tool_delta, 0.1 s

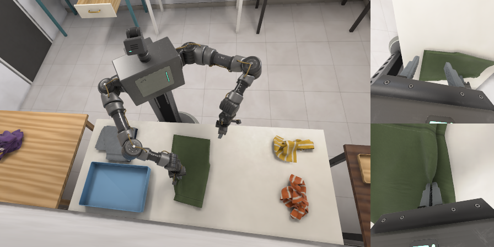R -215 1443 274, 3 98 -17, -99 0 -14, 3. L 75 1257 521, -16 98 -7, -19 -10 -98, 64. Base. Camera 2270, -11 90 43, 99 12 0

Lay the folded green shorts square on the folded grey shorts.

R503501484500500500502 L500500500 B500500500
